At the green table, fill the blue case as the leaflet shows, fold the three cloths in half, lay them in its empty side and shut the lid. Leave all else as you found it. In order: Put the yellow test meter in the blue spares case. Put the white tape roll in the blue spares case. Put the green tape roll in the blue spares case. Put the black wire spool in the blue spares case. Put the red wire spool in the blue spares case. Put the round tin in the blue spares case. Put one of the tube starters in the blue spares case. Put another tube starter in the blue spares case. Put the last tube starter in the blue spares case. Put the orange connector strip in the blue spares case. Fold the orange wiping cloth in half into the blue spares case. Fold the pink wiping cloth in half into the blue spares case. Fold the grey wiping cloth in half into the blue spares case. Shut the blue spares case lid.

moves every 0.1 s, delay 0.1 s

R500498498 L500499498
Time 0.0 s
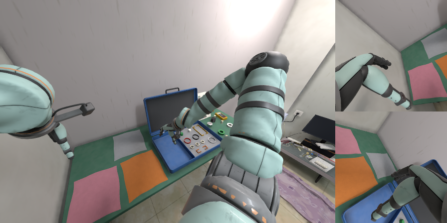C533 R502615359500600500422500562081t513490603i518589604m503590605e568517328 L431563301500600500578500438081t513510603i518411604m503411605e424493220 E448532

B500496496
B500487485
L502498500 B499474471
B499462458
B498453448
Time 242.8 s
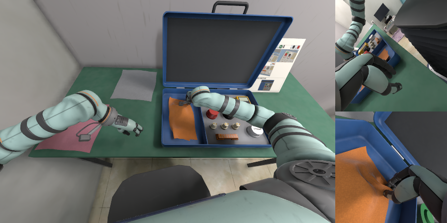C558 R534633347500600501501499600000t513533603i517545604m503545604e602587289 L468611291500600500400500501022t513478604i517443606m503443605e384579256 E488549

Rt501511496m500497499
Ri500492497
hold
Rt502512496
hold
R500500499m501497499
R500499499t501512495i499491497
R499498499
R498495499
R498492499t501513495m500497499
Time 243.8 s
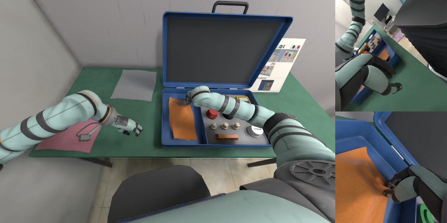C558 R534632347500600501501499600000t513533603i518544605m504544604e601587289 L468611290500600500400500501022t513478604i517443606m503443605e384579256 E488549

R498490499i499491496m500497499
R498489499
R497489498m500497499
R497489498
R497489499499500500500
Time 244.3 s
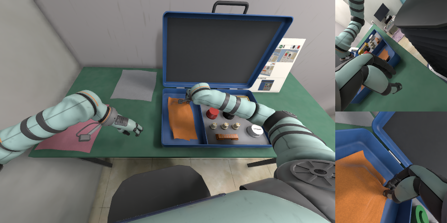C558 R533627346500600501501499600000t513533603i517544605m504544604e601585291 L468611290500600500400500501022t513478604i517443606m503443605e384579255 E488549

R498490499
R499493499
R499495499
hold
hold
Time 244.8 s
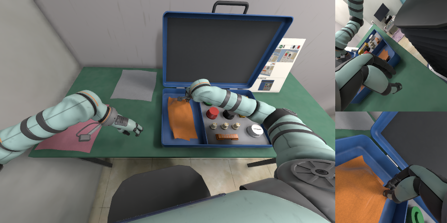C558 R532624346500600500501500600000t513533603i517544605m504543604e600584292 L468611290500600500400500501022t513478604i517443606m503443605e384579255 E488549

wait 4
R501499499
hold
hold
hold
L504498500500498500500t500505500i500495500m500495500
L509498500500495500500t500510500i500490500m500490500
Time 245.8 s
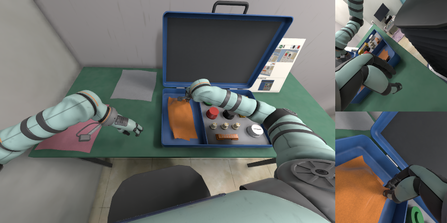C558 R532624346500600500501500600000t513533603i517544605m504543604e601584292 L468611290500600500400500501022t513478604i517443606m503443605e384579256 E488549

L515499501501491500500
L522499502501488500500
L525498503500486500500
L526498503500485500500
L526499503500484499500
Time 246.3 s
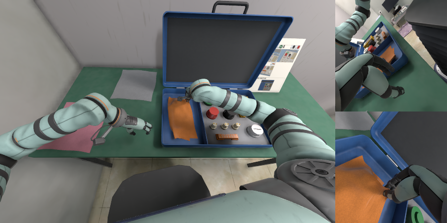C558 R532624346500600500501500600000t513533603i517544605m504543604e601584292 L478611292499600500402499480041t513487604i517433606m503433605e391582263 E488549

L526499503501484499500
L526498502501485500500e524510514
L526498502500485500500e526510514
L526498503500484499500
L526498503501484499500
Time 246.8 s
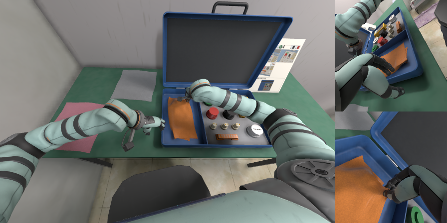C558 R532625346500600500501500600000t513533603i517544605m504543604e600585292 L493611294500600500413500451042t513488604i517433606m503433605e405587271 E488549

L526498503501485500500
L526498503501485500500
L526499502500484499500
L526499502500484499500
L526499503501485500500
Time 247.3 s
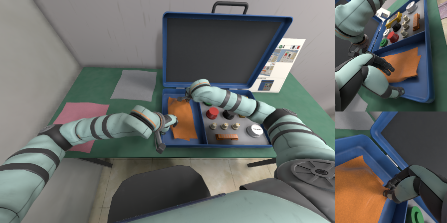C558 R532625346500600500501500600000t513533603i517544605m504543604e600585292 L508611296500600500431500427042t513488604i517433606m503433605e422589278 E488549

L525501503501485500500
L525503504500485500500
L525505504500485499500
L525506505501485499500
R499498499 L525507505501485500500
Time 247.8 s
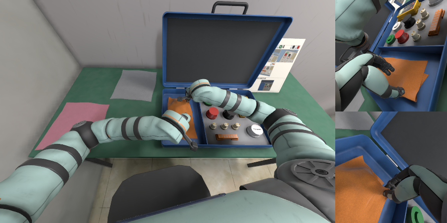C558 R532625346500600500501500600000t513533603i517544605m504543604e600585292 L523614299500600500455500411042t513488604i517433606m503433605e442591280 E488549

L524508505500485500500
L523508504500485499500e530496499
L519510503501488499500e523489504
L514512503501491500500e516487506
L508515502500495500500e509488506
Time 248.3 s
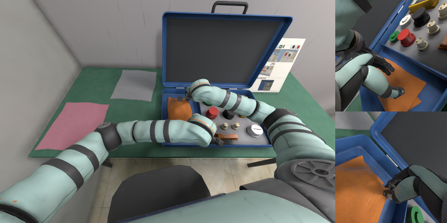C558 R532624346500600500501500600000t513533603i517544605m504543604e600585292 L535620302500600501480501402042t513488604i517433606m503433605e457588280 E488549

L504517500500498499500e503489506
L501517499500499499500e500489506
L499516499e499490506
L499512499e500491505
L499507499e500493504
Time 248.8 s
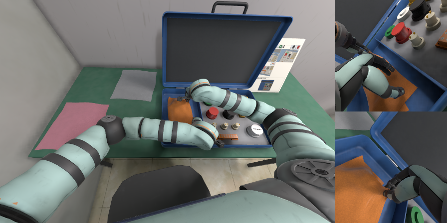C558 R532624346500600500501500600000t513533603i517544605m504543604e600584292 L537630303500600501484501401042t513488604i517433606m503433605e458582283 E488549

L499502499
hold
hold
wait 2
L498498498
hold
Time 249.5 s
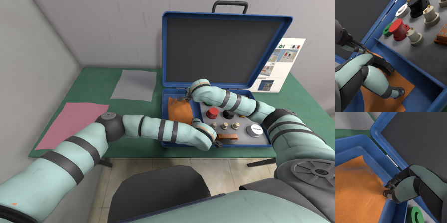C558 R532624346500600500501500600000t513533603i517544605m504543604e600584292 L537631303500600501484501401042t513488604i517433606m503433605e458582284 E488549

hold
hold
L499499499
hold
L499499499
L499500499
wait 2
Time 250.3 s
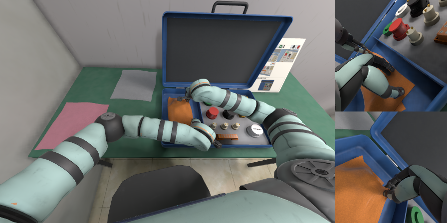C558 R532624346500600500501500600000t513533603i517544605m504543604e600584292 L537632303500600500484500401042t513488604i517433606m503433605e458582283 E488549

hold
L500499499
L500500499
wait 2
L499499499
hold
L499499499
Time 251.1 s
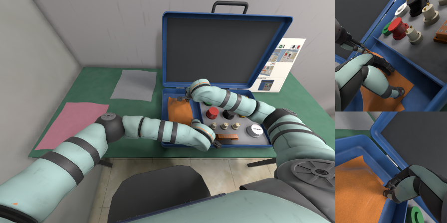C558 R532624346500600500501500600000t513533603i517544605m504543604e600584292 L537632303500600500484500401042t513488604i517433606m503433605e458582283 E488549

L499500499
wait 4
L499500499
L499501499
Li501501499
hold
Lm501500501
Lt499501500
Li499499501
hold
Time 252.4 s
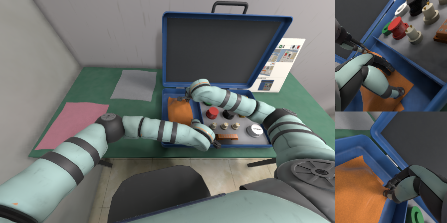C558 R532624346500600500501500600000t513533603i517544605m504543604e600585292 L537633303500600501484501401042t513488604i518433605m504434605e458582283 E488549

hold
Lt500497500i500503500m500503500
L500501500t500492500i500508500m500508500
L500501501t500488500i500512500m500512500
L500501501t500488500i500511500m500511500
L500501502t500494500i500506500m500505500
L500501502t500496500i500504500m500503500
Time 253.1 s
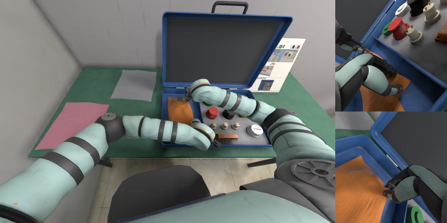C558 R532624346500600500501500600000t513533603i517544605m504543604e600585292 L537633304500600501484501401021t512478605i518444606m504444605e458582284 E488549

L500501501t500499499i500503499
L500501501t501492498i500507498m500503499
L500501502t502486496i500510497m500505498
L500501502t502485496i500510497
L500501501t501490497m500503499
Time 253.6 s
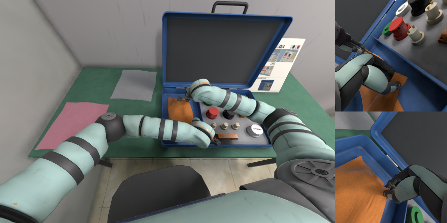C558 R532624346500600500501500600000t513533603i517544605m504543604e600584292 L537633306500600501484501401005t514469602i518452604m504450604e458582284 E488549

Lt500496499i500504499m500502500
Lt499499500i500502500m500501501
Lt499501501i500501500m500500501
Lt499502501i500500501
hold
Lt500496499i500504499m500502500
Lt501490496i499508497m500504499
Lt501489496
hold
